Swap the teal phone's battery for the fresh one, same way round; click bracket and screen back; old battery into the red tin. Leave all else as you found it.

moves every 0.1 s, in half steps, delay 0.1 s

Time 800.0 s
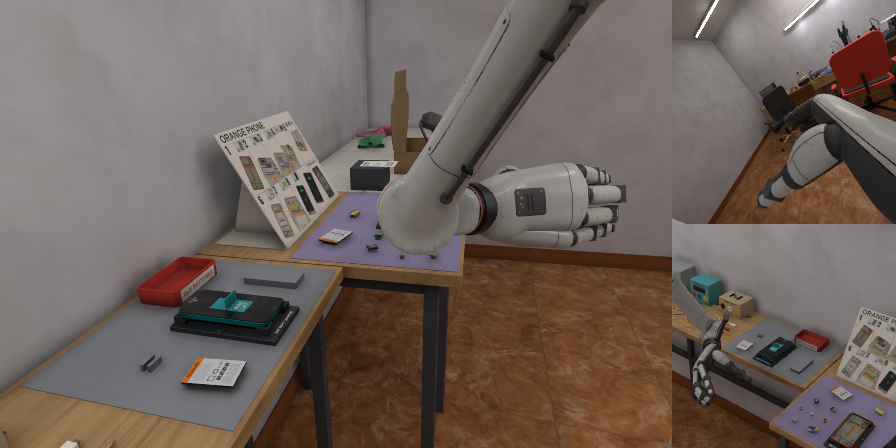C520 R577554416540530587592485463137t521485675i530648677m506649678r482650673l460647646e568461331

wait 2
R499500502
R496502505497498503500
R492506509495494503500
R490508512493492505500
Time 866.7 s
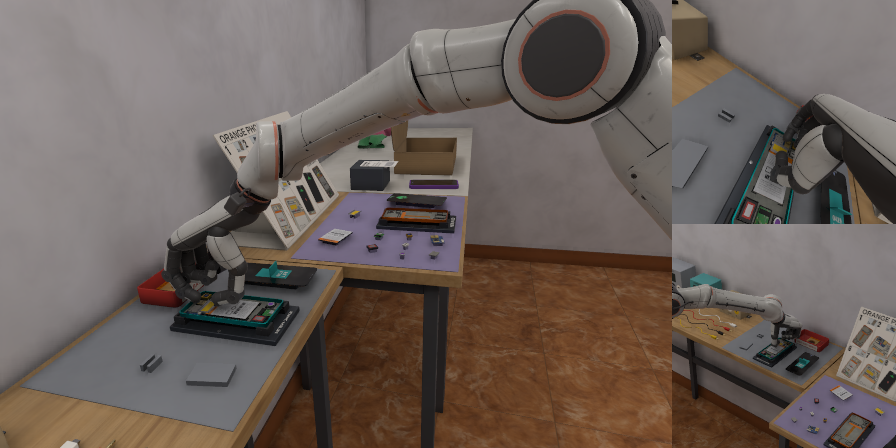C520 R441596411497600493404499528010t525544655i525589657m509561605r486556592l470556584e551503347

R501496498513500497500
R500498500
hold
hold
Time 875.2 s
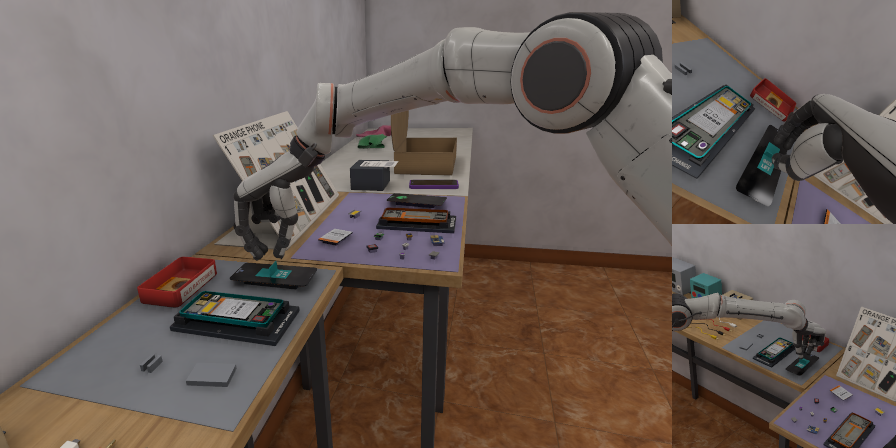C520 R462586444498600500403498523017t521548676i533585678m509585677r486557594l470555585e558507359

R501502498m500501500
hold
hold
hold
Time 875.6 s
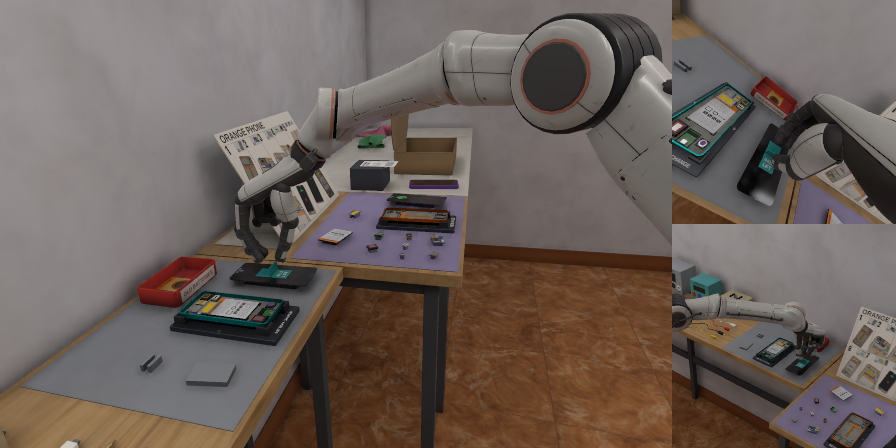C520 R462588444498600500403498523019t521546677i533586678m509587678r486557594l470555585e558507359

R503504497500502500500
R504510495500504500500
R503520497
R501526498
R501522498
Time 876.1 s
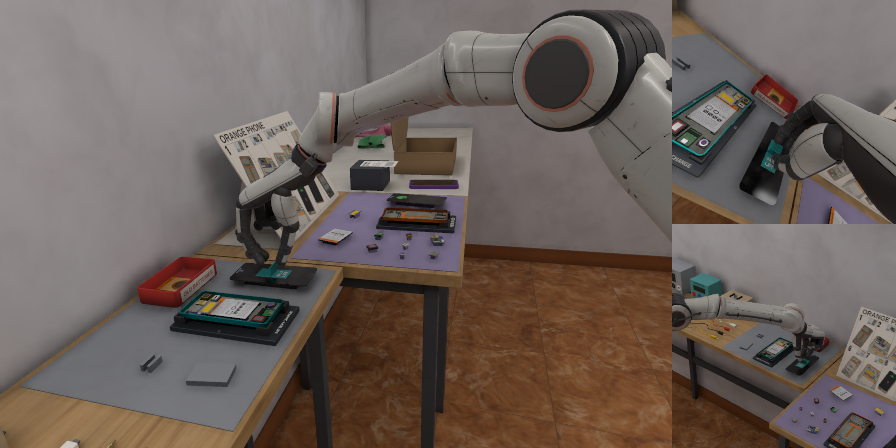C520 R463590444498600500403498525019t521546677i533586678m509587678r486557594l470555585e559507359

R501512498
R501504498
hold
hold
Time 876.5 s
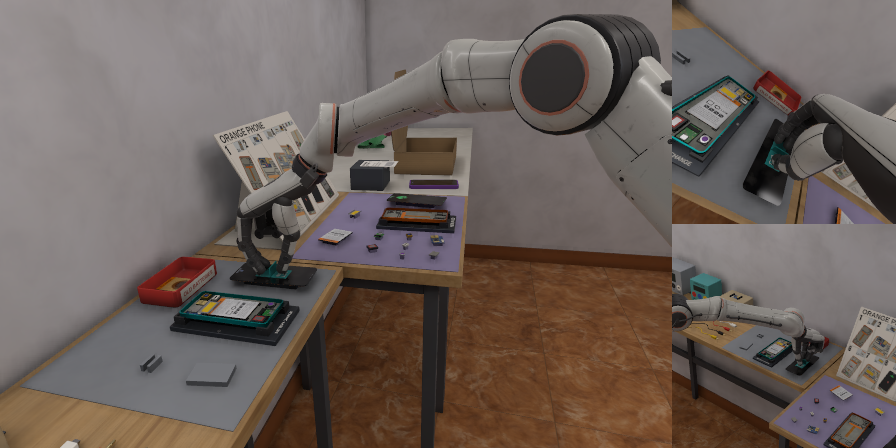C520 R463594444498600500403498525019t521546677i533586678m509587678r486557594l470555585e558507359

Rt500505500i500496500m500495500
hold
Rt500506500i500495500m500495500
Rt500505500i500495500m500495500
Rt500505500i500495500m500495500
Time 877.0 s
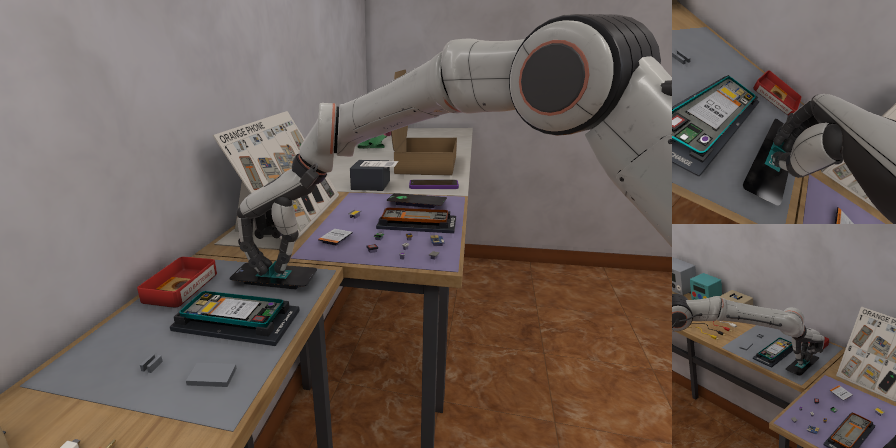C520 R463594444498600500403498525010t521551677i533582678m509581678r486557594l470555585e558507359

Rt500505500i500495500m500495500
Rt500505500i500495500m500495500
Rt500502500i500499500m500499500
Rt501509497i499497499m499497498r500500499l500500499
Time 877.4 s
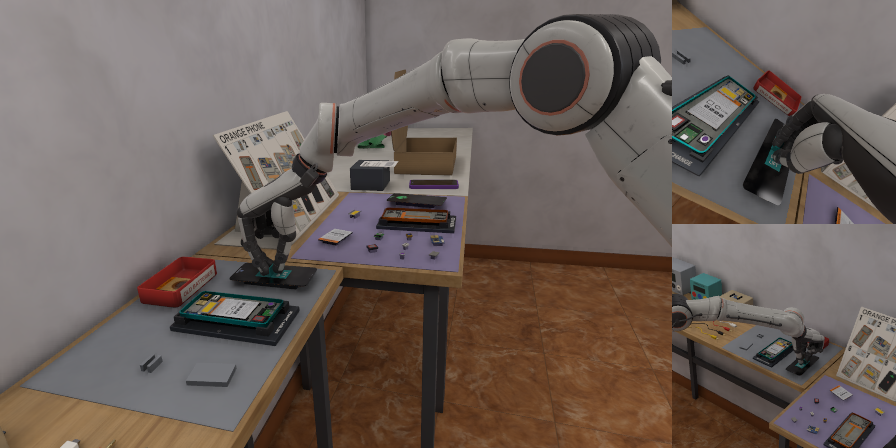C520 R463594444498600500403498525000t521555677i534576678m509576678r486557594l470555585e558507359

Rt502519492i498493496m499493495r500500496l500500496
Rt503527488i497488494m499488493l501500496
Rr500500496l501501496
Rt503525490m499488494r500500496l501501496
